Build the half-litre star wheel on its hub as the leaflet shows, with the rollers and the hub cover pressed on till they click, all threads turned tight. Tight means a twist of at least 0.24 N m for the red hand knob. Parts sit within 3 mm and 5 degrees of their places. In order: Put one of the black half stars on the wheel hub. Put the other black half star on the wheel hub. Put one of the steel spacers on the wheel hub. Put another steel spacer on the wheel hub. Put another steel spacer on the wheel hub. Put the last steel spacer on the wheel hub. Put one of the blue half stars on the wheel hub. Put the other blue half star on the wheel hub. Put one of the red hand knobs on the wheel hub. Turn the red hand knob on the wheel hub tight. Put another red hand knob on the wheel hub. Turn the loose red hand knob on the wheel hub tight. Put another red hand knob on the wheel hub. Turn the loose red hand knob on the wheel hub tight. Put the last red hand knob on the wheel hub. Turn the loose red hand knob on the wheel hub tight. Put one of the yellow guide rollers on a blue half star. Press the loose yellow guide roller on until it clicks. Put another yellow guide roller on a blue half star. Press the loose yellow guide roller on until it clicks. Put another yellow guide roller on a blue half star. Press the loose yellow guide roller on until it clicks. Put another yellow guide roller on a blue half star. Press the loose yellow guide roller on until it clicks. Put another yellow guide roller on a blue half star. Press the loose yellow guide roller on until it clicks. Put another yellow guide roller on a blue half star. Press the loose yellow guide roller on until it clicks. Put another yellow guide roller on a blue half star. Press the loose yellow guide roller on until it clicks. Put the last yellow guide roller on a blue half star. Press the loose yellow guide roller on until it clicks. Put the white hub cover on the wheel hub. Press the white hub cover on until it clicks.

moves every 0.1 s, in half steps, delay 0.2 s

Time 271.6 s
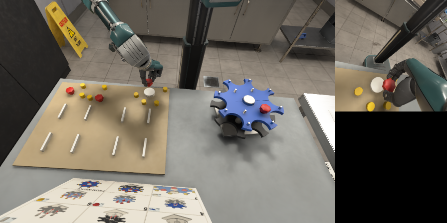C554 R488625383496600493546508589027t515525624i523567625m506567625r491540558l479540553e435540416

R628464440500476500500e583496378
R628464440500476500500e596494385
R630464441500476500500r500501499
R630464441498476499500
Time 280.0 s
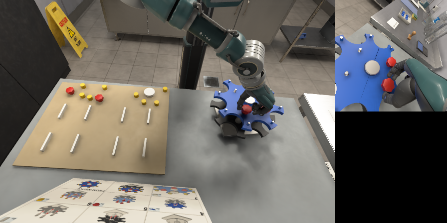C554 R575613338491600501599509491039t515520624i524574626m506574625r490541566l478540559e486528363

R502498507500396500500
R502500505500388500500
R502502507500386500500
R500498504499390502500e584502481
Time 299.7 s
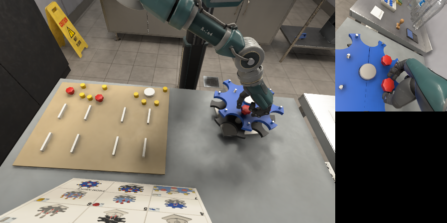C554 R575614338491600503595509471039t515520624i524573625m506574625r490541565l478540558e484530364

R500502506502420501500
R502498505500408500500
R502498507500396500500e556534483
R500498506500390500500
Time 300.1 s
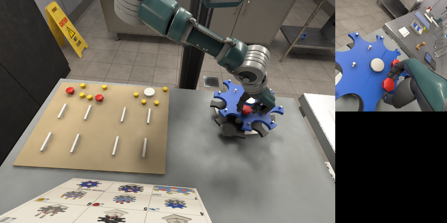C554 R575614338491600499598509516039t515520624i524573625m506574625r490540566l478539559e485539363

R500498504500386500500e582516482
R500500504499386502500
R499500504497386501500e589498485
R497500503497386501500
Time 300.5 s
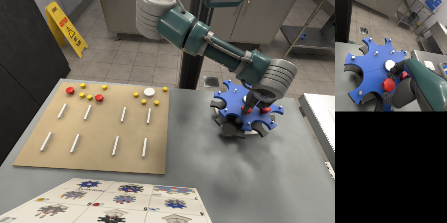C554 R574614339495600494560508580039t515520624i524573625m506574625r490540566l478539559e498545360

R497498501499388502500e577488495
R497498501499394504500
R497498501497408503500
R497500501497444501500
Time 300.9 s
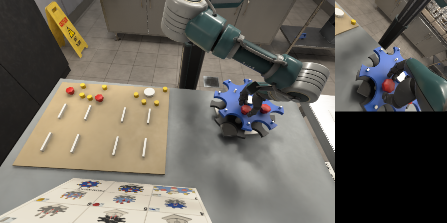C554 R574614339502600492484508598039t515520624i524573625m506574625r490540566l478539559e514544358

hold
hold
R502500501499500502500
hold
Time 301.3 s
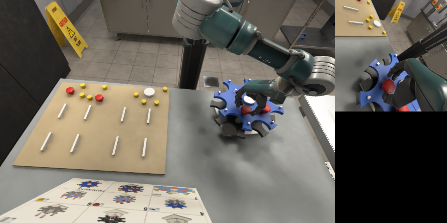C554 R574614339505600493444509583039t515520624i524573625m506574625r490540566l478539559e519543358

hold
R503498503t500503500i500497500m500497500
R503500503500502500500t500505500i500495500m500495500
hold
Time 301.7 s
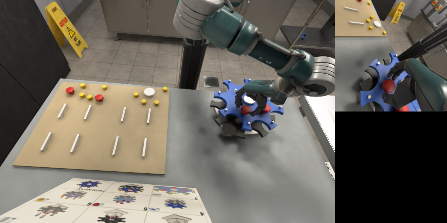C554 R574614339505600493444509582039t515520624i524573625m506574625r490540566l478539559e520543358

R503500503t500501500i500495500m500495500
Rt500498500i500495500m500495500
R501498503500502500500i500495500m499500500
Rt501509498i499497499m500496498
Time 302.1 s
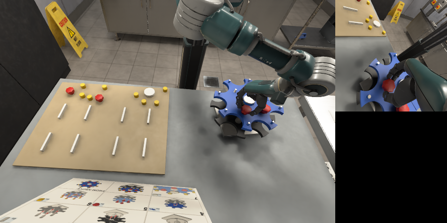C554 R574614339505600493445509583031t515523624i524568625m506569625r490540566l478539559e520543358

R502500501500506500500t502528492i498488496m499488495r500501498l501501498e502494501
R504500501500524500500t503534488i498484494m500484493r500500497
R503498503498548499500t503532489r500500497l501501497
R503500503498578499500t504532489i497482494m500484494r500500497
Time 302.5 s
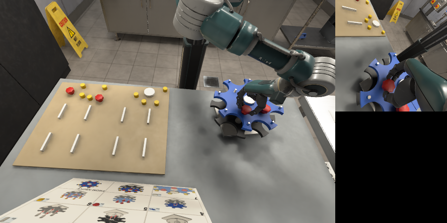C554 R574614339505600493446508584027t515524624i523566625m506567625r490540565l479539559e520543358

R505500504498602499500t504533488m499483493r500500497l500500498e446512501
R506500502500612500500t505534487r500500497l500500498
R506500500501614498500t505538484i497480493m499481492r500500497l500500498e422506508
R506500500499616497500t506542480i497478491m499479490l500501498
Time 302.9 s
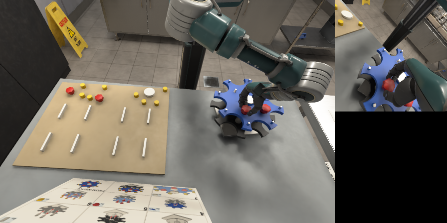C554 R574614339500600491494509599026t514525624i524565625m507566625r490540562l479540556e513544358

R504500500498616499500t506543479i497477490m499478490r500501497l500501498e413490516
R504500500500614500500i496477491l500501498
R504502500500612500500l500501498
R503500499498602499500r499501499e449458515
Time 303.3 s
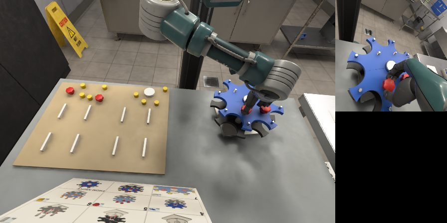C554 R575614339494600494569509572025t515526624i525565625m507567625r490541558l478541553e496544360

R503502499498590499500
R503502497500582500500e487440506
R503502499500574500500r500502499
R501502496499566502500
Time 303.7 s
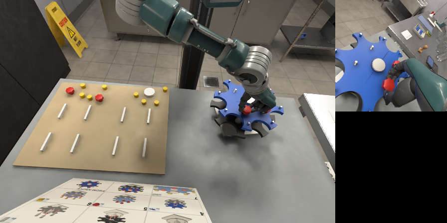C554 R575614339491600499599509508025t515526624i525565625m507567625r490542557l478542551e485537363

R501502498499564502500
R501502498499566502500
R501502498499572502500
R501502498499576502500
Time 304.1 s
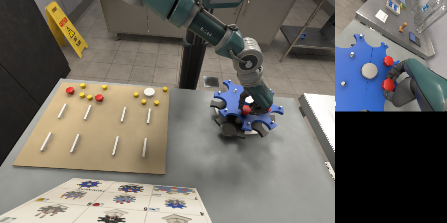C554 R575614339492600504591509460025t515525624i524565625m507566625r490543556l478542551e485527364

R501502498500586500500e521522489
R501502498500600500500
R501502498499612502500e559526480
R501500498499616502500
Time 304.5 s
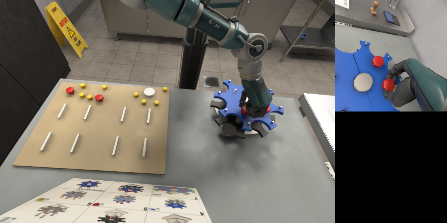C554 R575614339496600508558509419025t515525624i524565625m507566625r490543556l478542551e487529363

R500500500499618502500t508544479e580522481
R498500499500618500500
R497500501500614500500
R499500504502606501500t513544479e564532495
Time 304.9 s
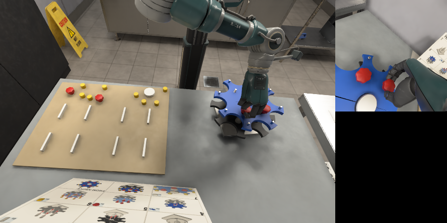C554 R575614339503600509483509402025t512525624i524564625m507566625r490543556l478542551e501534359

R498500506501582503500
R500500506501542503500t516544478m497477489
R500500506502514501500
hold
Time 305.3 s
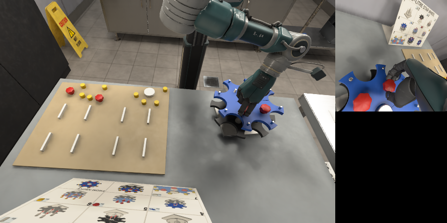C554 R575614338507600505423509437024t508526623i525563625m508567625r490543556l478542551e513540358

Rt518544478
R499498504t510524493i498489497m501488496
Rt499500500i500499500m501500500
R501496503t499499500i499500500m501501500
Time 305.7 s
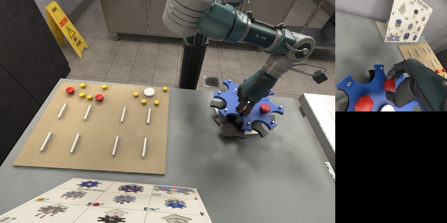C554 R575614338508600505420509441024t509526623i525564625m503567625r490543556l478542551e514541358

Rt499499500i499501500m500502500
R500490504t500499500i499502500m500502500
R500474504t500499500i500502500m500503500
R493462506500494500500t503493500i499509499m501508500r500498503l501498502
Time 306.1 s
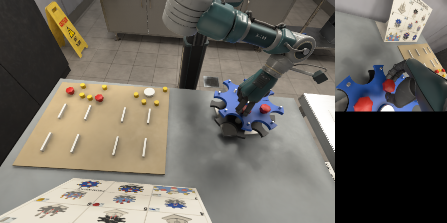C554 R575614338507600505419509442029t508523624i525566626m505569625r490543556l478542551e514540358

R479456509500484500500t505489500i499514499m501513500r500499503l500499502
R454462512500468500500t505491500i499511500m501509500r500498506l501498506
R426478519500450500500t504496500m501503500l500500504e402466516
R398496525499434502500l500499502e366470532
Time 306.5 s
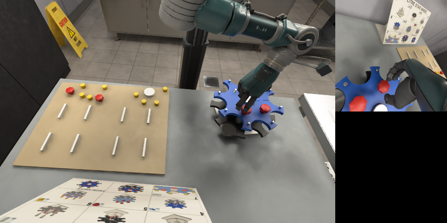C554 R573607339507600505422509438044t510517624i524574625m505577625r490542558l478541553e510537358

R377506530501420503500r500500502l500500502e330476557
R369512535502412501500r500500502e309490589
R370514538502412501500r500500502e313498619
R377518536500416500500r500500502l500500501e326508645
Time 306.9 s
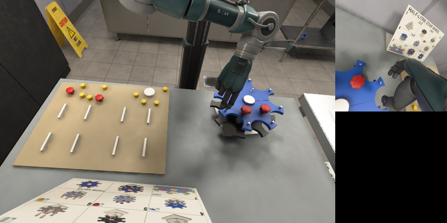C554 R553605343504600508457509410052t514513624i524580625m506580625r490541563l478540557e483531364

R387516532500422500500
R394516530502426501500l501500501
R406516528499434502500t501500501r500499501
R416516523500440500500l501499501
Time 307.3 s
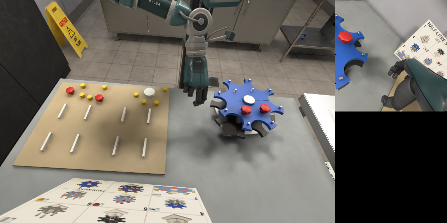C554 R527608351499600509515509402052t514513624i524580625m506580625r490541565l478540559e448532392

R421514521500444500500
R421512521500446500500
R420514523499446502500
R420514523499444502500
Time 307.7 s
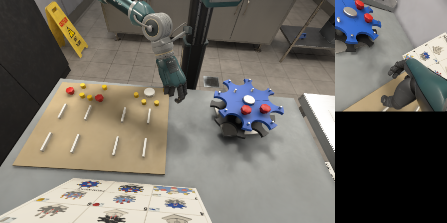C554 R508611355496600508556509418052t515513625i524580625m506580625r490540566l479539560e434537419

R420514523500442500500
R416516523500440500500
R411516526500436500500
R401518528500430500500
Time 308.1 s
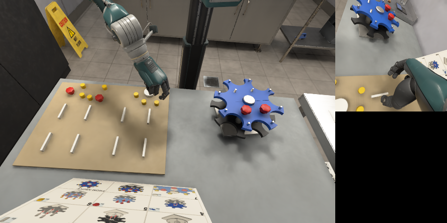C554 R491614360493600505583509445052t515513625i524580625m506580625r490540566l479539560e431540433

R387522532500418500500
R373528535500410500500
R368530537499406502500
R368534537499408502500
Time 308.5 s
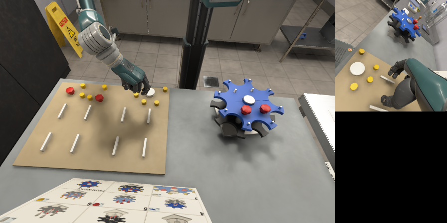C554 R470619365491600501599509491052t515513625i524580625m506580625r490540566l479539560e431541436

R375538535501412503500
R389542532501422503500
R413548525501438503500
R440550518501456503500
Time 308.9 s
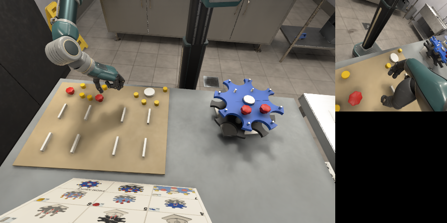C554 R442626372493600495585508551052t515513625i524580625m506580625r490540566l479539560e432539429

R469548509500474504500
R490536505
R501518503
hold
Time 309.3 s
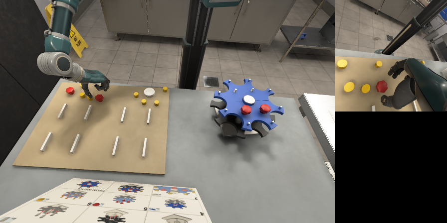C554 R429636376495600493564508576052t515513625i524580625m506580625r490540566l479539560e434539421

hold
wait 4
R501496503
hold
hold
